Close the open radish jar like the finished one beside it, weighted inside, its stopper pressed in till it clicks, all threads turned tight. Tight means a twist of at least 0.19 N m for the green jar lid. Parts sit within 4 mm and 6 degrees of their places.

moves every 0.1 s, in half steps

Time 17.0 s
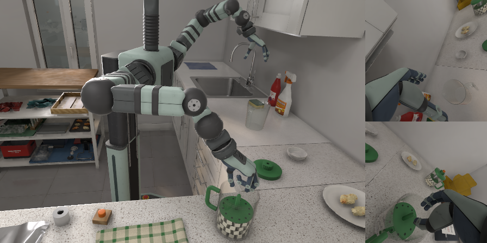C527 R545610374504600502594496467027t512519605i520559605m506559606r492534555e452554386 L595556545500600500405500532081t513510603i518411604m503411605r489410602e530518602

R499498503e505520497
Re505518497
hold
Re508516497
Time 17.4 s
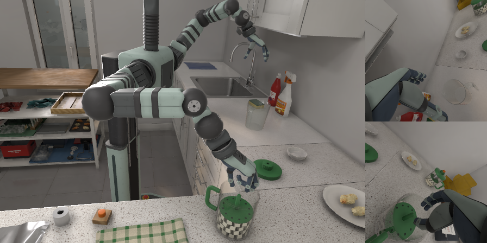C527 R545610374504600502594496467027t512519605i520559605m506559606r492534555e453557386 L595556545500600500405500532081t513510603i518411604m503411605r489410602e530518602

R499498503
Re508516497
Re505520497
hold
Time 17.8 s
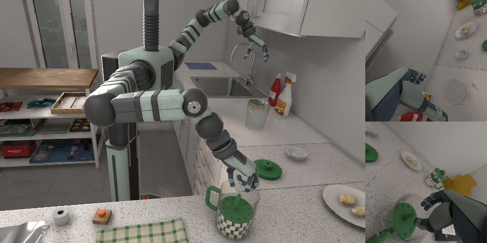C527 R545610374504600502594497467027t512519605i520559605m506559606r492534555e453562386 L595556545500600500405500532081t513510603i518411604m503411605r489410602e530518602

Re505512497
R499498503e505516497
Re508518497
hold
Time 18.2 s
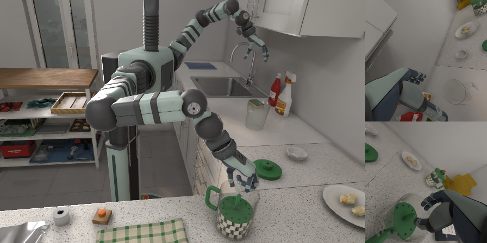C527 R545610374504600501594496467027t512519605i520559605m506559606r492534555e454565385 L595556545500600500405500532081t513510603i518411604m503411605r489410602e530519602

R499498503502500499500e507518500 Le502500499
R487492501502502499500t500497500i500503500m500503500e497512502
R457486496500508500500t500494500i500506500m500506500e471498502
R433476491499514498500t500491500i500509500m500509500
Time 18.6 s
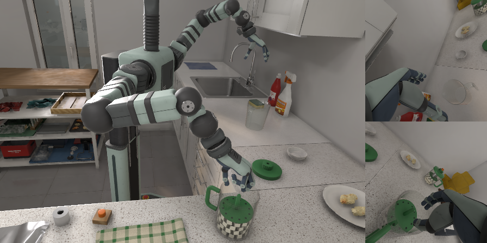C527 R541609374504600502593497464032t512517605i520562605m506562606r492534555e451566386 L595556545500600500405500532081t513510603i518411604m503411605r489410602e530519602

R407484488499516498500t500489500i500510500m500510500
R393498487497518499500t500490500i500509500m500509500
R391506488499518498500
R391512488499518498500e397474543
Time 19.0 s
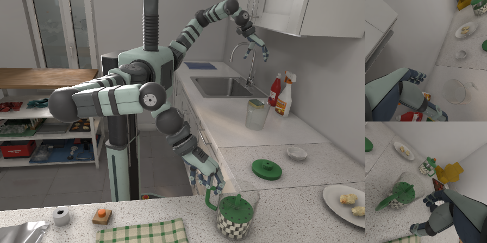C527 R517608370506600500587494451055t512505605i520573605m506573606r492534555e430562391 L595556545500600499405500532081t513510603i518411604m503411605r489410602e530519602

R392514490499520498500e403470552
R393516492497520499500e407476559
R394518493497518499500e417482564
R395518495499518498500
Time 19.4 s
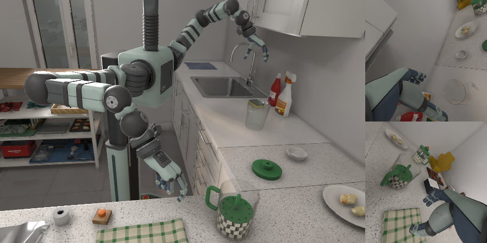C527 R494612368507600497579493439056t512505605i520574605m506574606r492534555e409557403 L595556545500600500405500532081t513510603i518411604m503411605r489410602e530519602

R392520497500520500500
R392520497497520499500
R393522499497518499500
R411520502499514498500
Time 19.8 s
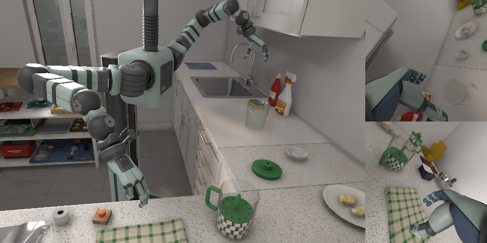C527 R471617368507600495569492429056t512505605i520574605m506574606r492534555e395557421 L595556545500600500405500532081t513510603i518411604m503411605r489410602e530519602

R447512503500508500500
R475506502500504500500
R486504500500504500500
R484502501
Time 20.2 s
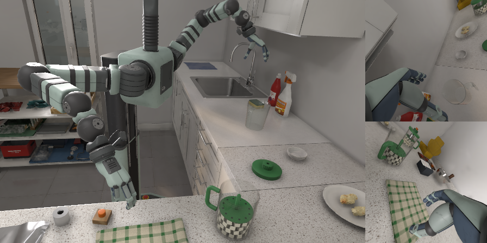C527 R465619368507600495567491426056t512505605i520574605m506574606r492534555e391558427 L595556545500600500405500532081t513510603i518411604m503411605r489410602e530519602

R482502502498504501500
R483502503
R483502503500502500500
R483504503500502500500e494492513
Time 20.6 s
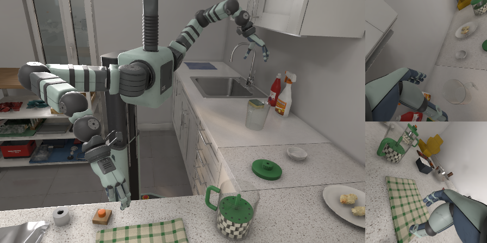C527 R462619368507600494565491425056t512505605i520574605m506574606r492534555e390558430 L595556545500600500405500532081t513510603i518411604m503411605r489410602e530519602

R482504502500504500500e496490512
R484504501e504458507
R485506502500502500500e525398498
R485506502500504500500e551358487
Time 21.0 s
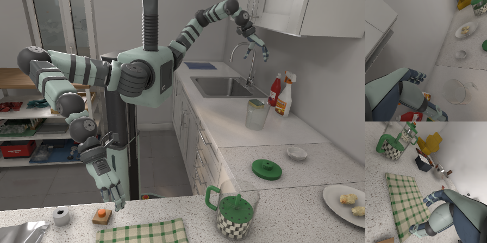C527 R458621368506600494563491423056t512505605i520574605m506574606r492534555e391547431 L595556545500600500405500532081t513510603i518411604m503411605r489410602e530518602

R480506506e576356478
R467508507499506498500e586384474
R452510507499508498500e565426483
R447510505499510498500e532466491
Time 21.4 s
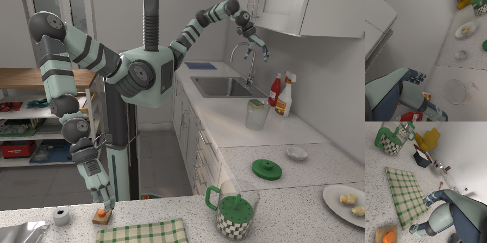C527 R451622369506600493560491420056t512505605i520574605m506574606r492534555e407522427 L596556545500600500405500532081t513510603i518411604m503411605r489410602e530519602

R440512507499510498500e512486497
R420520512497514499500e503496501
R406526519497516499500e499502498
R406528524497518499500e504506488
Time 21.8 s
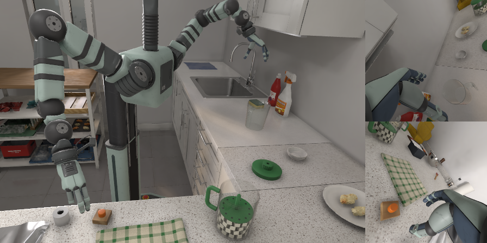C527 R433627372506599491551489414056t512505605i520574605m506574606r492534555e408521427 L595556545500600499405500532081t513510603i518411604m503411605r489410602e530518602

R416524524497516499500e509508477
R437518521500512500500e509508477
R461510513500508500500e507508481
R479506508e508504483
